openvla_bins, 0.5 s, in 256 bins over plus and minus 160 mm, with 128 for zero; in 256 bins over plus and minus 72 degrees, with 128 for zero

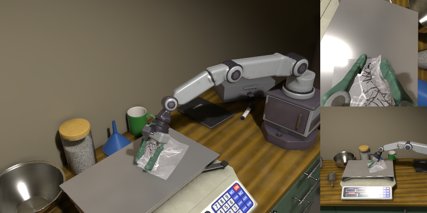R -53 189 1022, -39 92 8, -69 -35 63, 36. Camera 844, -4 -85 -52

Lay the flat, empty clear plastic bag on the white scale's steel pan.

128 119 123 128 128 128 130
